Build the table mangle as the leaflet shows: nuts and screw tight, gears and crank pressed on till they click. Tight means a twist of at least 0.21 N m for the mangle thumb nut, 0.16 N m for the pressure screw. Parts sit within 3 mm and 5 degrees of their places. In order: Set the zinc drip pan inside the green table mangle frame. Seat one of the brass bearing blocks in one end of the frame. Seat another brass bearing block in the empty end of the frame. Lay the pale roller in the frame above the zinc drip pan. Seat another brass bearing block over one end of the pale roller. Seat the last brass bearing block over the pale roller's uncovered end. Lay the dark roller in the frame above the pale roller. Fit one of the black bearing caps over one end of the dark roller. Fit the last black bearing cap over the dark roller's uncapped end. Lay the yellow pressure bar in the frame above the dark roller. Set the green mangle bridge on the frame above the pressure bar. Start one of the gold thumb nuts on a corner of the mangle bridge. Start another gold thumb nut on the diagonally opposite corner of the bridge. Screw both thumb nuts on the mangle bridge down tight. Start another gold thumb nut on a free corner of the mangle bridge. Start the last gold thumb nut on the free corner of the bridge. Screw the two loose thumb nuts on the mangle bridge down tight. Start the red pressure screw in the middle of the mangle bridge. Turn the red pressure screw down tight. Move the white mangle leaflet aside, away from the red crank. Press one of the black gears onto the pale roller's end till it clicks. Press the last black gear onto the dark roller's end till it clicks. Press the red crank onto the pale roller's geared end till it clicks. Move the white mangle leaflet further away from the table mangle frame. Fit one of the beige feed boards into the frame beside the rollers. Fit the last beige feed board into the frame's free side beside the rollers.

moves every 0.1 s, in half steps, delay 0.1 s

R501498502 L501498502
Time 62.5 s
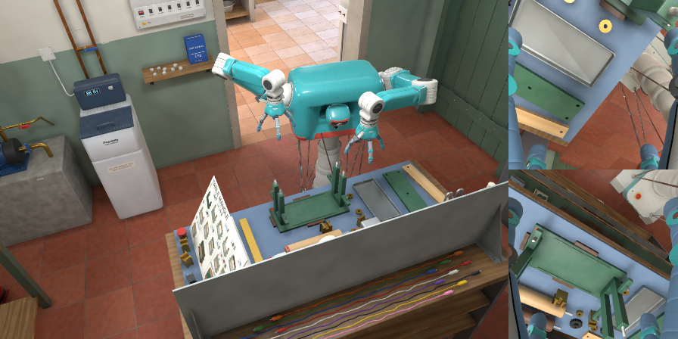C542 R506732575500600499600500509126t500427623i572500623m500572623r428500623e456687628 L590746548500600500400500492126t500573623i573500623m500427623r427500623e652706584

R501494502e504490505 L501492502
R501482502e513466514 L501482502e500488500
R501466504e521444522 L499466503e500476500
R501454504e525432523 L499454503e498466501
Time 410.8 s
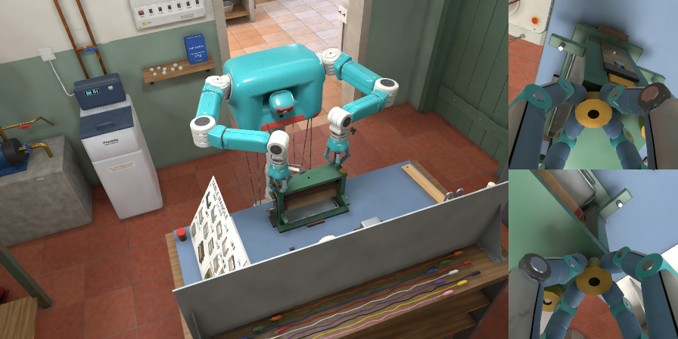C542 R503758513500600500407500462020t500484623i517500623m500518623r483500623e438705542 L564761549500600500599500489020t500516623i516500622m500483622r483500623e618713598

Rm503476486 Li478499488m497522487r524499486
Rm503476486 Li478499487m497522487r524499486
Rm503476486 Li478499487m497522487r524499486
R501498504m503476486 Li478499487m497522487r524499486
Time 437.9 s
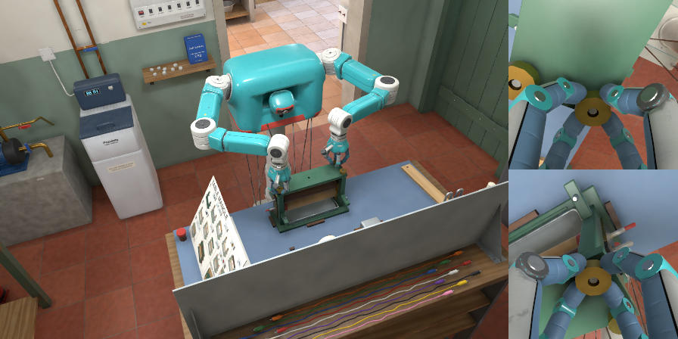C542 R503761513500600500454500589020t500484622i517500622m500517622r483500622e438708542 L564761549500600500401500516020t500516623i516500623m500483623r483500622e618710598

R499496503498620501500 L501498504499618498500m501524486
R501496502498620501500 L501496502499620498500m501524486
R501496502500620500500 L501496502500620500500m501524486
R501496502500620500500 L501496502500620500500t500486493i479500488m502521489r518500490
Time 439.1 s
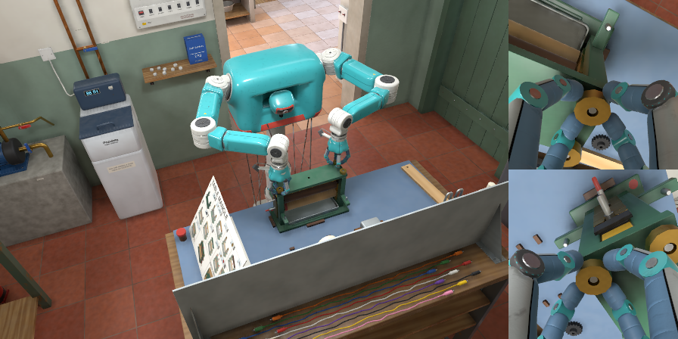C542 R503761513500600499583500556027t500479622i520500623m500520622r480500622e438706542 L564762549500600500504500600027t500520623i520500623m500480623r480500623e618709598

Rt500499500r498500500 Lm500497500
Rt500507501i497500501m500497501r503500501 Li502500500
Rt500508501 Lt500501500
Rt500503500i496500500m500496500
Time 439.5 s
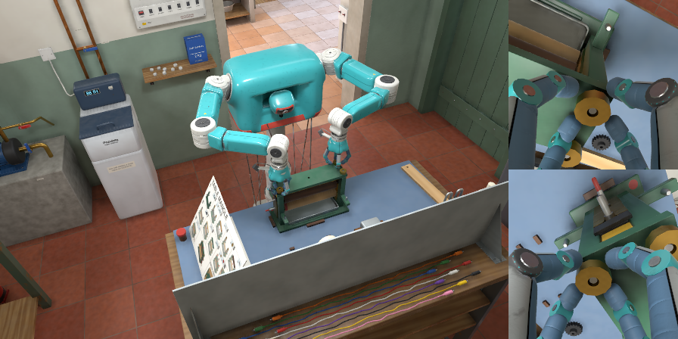C542 R503761513500600500583500555027t500481623i521500623m500521623r479500623e438706542 L564762549500600500505500600034t500523623i524500623m500476623r477500623e618709598

R501496502t500499500i495500500m500494500r505500500
Rt500500499i498500499m500498499
Rt500509497i490500496m500490496r510500496
Rt500516493i482500490m500482490r518500490
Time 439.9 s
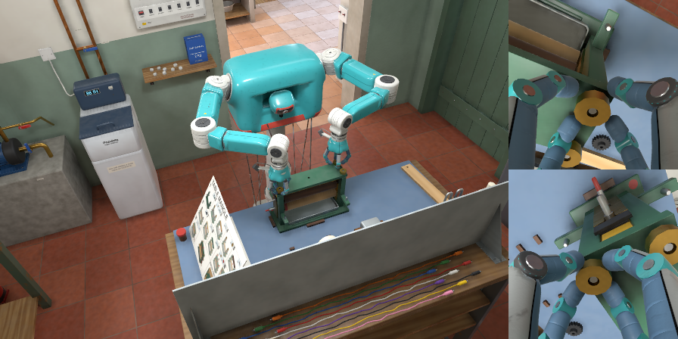C542 R503761513500600500583501555024t500481623i519500624m500519624r482500624e438706542 L564762549500600500505500600035t500524623i524500623m500476623r476500623e618709598

Rt500519490i476500486m500476486r524500485
hold
Rr522500487
hold
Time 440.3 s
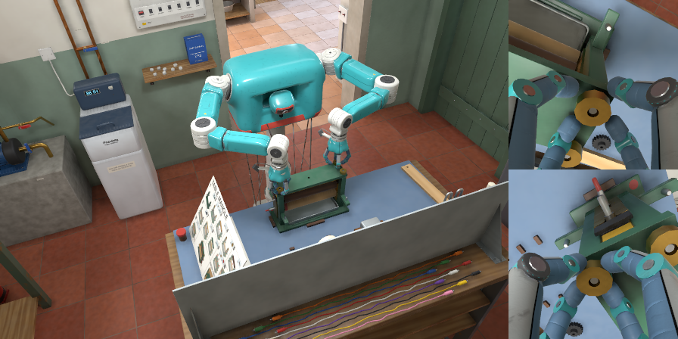C542 R503761513500600500583501555020t500484623i517500623m500518623r483500623e438707542 L564762549500600500505500600035t500524623i524500623m500476623r476500623e618709598

hold
R501496504499534498500
R501496504499568498500t500513494i482499491m500482491r517499491
R501496502500582500500t500505498i494500497m500494497r506500497
R501498502500570500500t500499500i501500500m500501500r499500500
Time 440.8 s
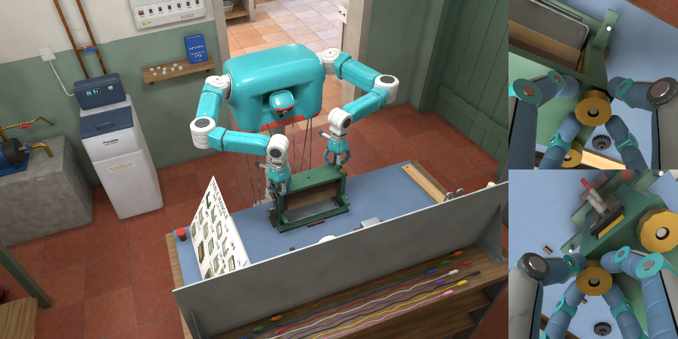C542 R503761513500600500597500526020t500484623i517500623m500518623r483500623e437707542 L564762549500600500505500600035t500524623i524500623m500476623r476500623e618709598

R501498502500506500500t500498500i502500500m500502500r498500500
R501498502502436499500t500497500i503500500m500503500r497500500
R501498502502402499500t500496500i504500500m500504500r496500500
R501498502500396500500t500495499i505500500m500505500r495500500
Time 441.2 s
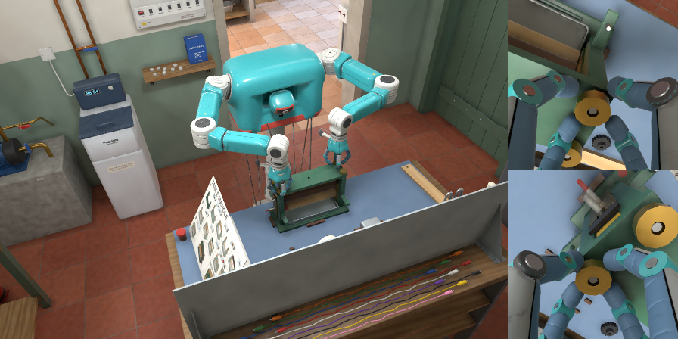C542 R503761513500600500593500537027t500480624i521500623m500520623r480500623e438707542 L564762549500600500505500600035t500524623i524500623m500476623r476500623e618709598

R499496503500396500500m500503500
R499496503502396499500t500498500i502500500
R499496503501396497500r499500500
R499498503501396497500
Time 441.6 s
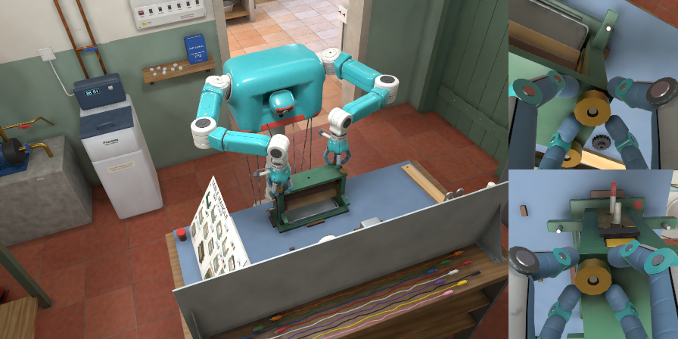C542 R503761513500600501541499591034t500476623i524500623m500524623r476500623e438707542 L564762549500600500505500600035t500524623i524500623m500476623r476500623e618709598

R498496501500396500500
R500496500500396500500
R501496502500396500500
R499496503502396499500t500505500i496500500m500496500r504500500
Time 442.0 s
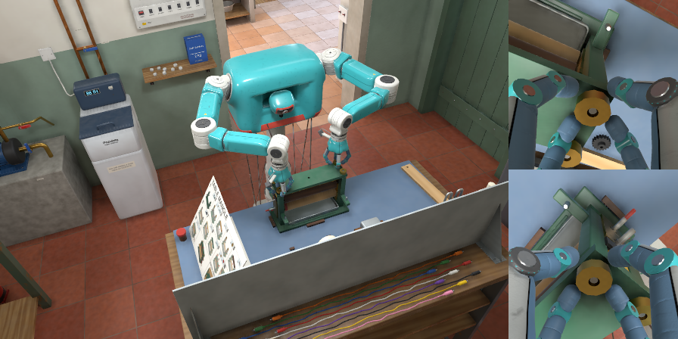C542 R503761513500600500466499594034t500476623i524500623m500524623r476500623e438707542 L564762549500600500505500600035t500524623i524500623m500476623r476500623e618709598

R499496503502396499500t500509500i491500500m500492500r509500500
R501496502499404498500t500505498i493500498m500493498r508500498
R501496502499438498500t500503500i498500500m500497500r503500500
Rt500503499i497500499m500497499r503500499
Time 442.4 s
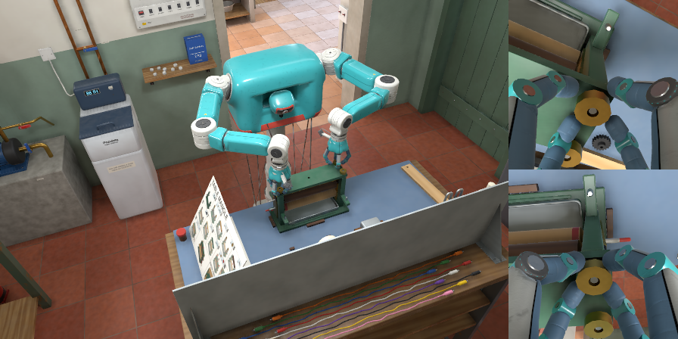C542 R503761513500600500413500549024t500482623i519500623m500519623r482500623e438707542 L564762549500600500505500600035t500524623i524500623m500476623r476500623e618709598

R499496503500496500500t500509497i488500495m500488495r512500495
Rt500515492i479500489m500479489r521500489
R499498503500508500500t500517491i476500486m500475486r524500486
R498496501500544500500
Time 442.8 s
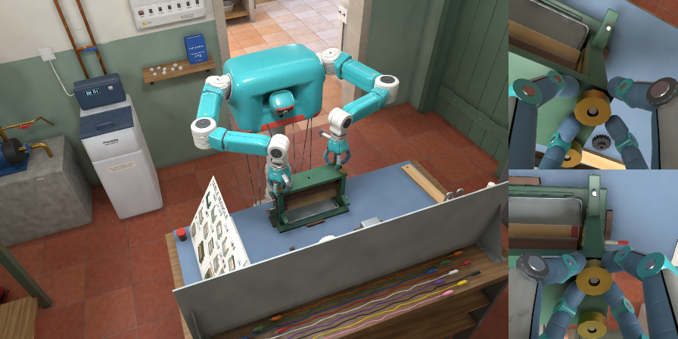C542 R503761513500600500411500545021t500483623i518500622m500518623r483500623e438707542 L564762549500600500505500600035t500524623i524500623m500476623r476500623e618709598

R498496501498582501500i477500487m500477487r522500487
R499496503498600501500
R499496503498604501500
R499496503500606500500
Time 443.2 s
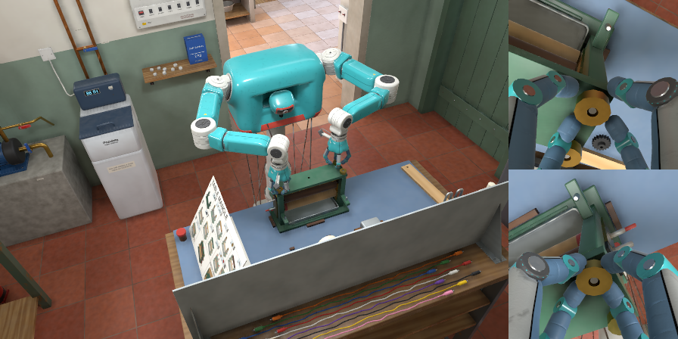C542 R503761513500600500451500587020t500484623i517500622m500517623r483500622e438707542 L564762549500600500505500600035t500524623i524500623m500476623r476500623e618709598

R499496503500606500500
R499496503498604501500
R499496503499604503500
R499496503498606501500
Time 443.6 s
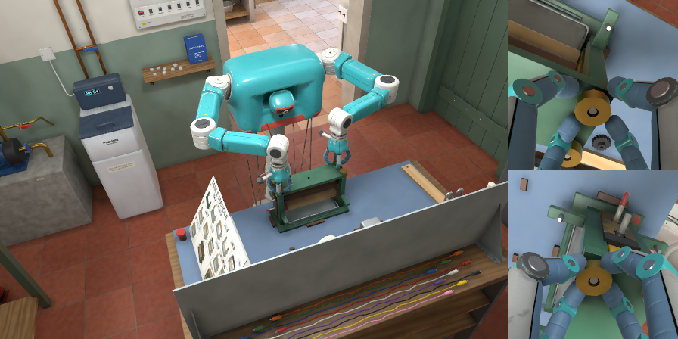C542 R503761513500600500525500597020t500484623i517500622m500517622r483500622e438707542 L564762549500600500505500600035t500524623i524500623m500476623r476500623e618709598

R499496503500460500500
hold
hold
hold
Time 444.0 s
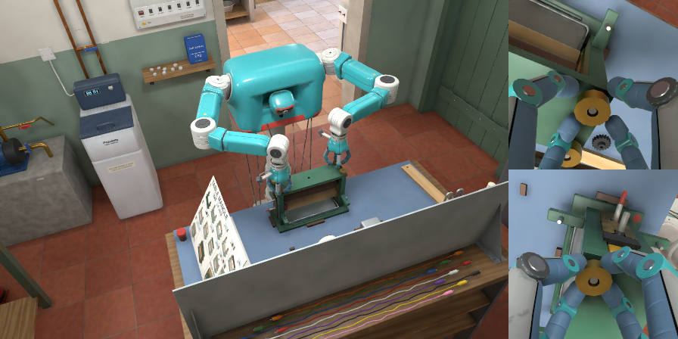C542 R503761513500600500518500598020t500484623i517500622m500517622r483500622e438707542 L564762549500600500505500600035t500524623i524500623m500476623r476500623e618709598

hold
R501498502499518498500 L499496503500518500500t500491500i492500500m500508500r507500501
R501498502500534500500 L497496503500534500500t500497499i497500499m500503499r502500499
R499496503500540500500 L499498503500542500500t500492497i488500496m500512496r511500496
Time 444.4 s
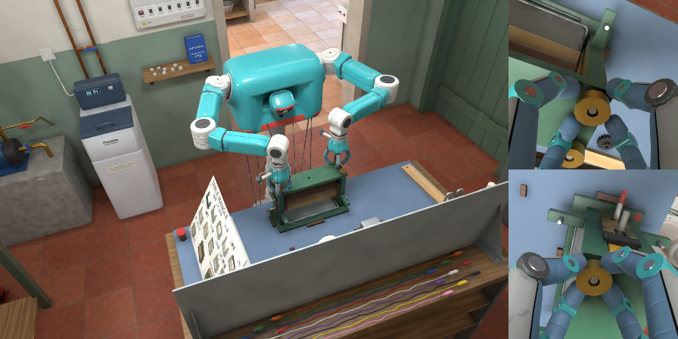C542 R503761513501600500528500596020t500484623i517500622m500517622r484500622e438707542 L564761549500600500514500599029t500520623i522500623m500479623r478500623e618709598

R501496502498538501500 L501498502500540500500t500495500i495500500m500505500r505500500
R501496502498524501500 L499498503500524500500t500500501i499500501m500499501r498500501
L499496503t500496498i493500497m500508497r506500497
Lt500490494i484500491m500518490r517500491
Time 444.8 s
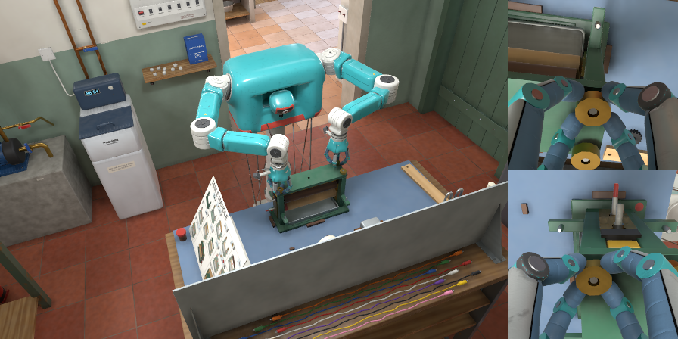C542 R503761513500600499547500588020t500484623i517500622m500517622r483500622e438707542 L564761550500600500535500594026t500519624i519500623m500480624r479500624e618709598

Lt500485491i478500486m500524485r524500486
Li480500488m500523486
L501496502m500522488
L501496502497510499500t500487493
L501496502498526501500t500490495i485500492m500519490r519500490
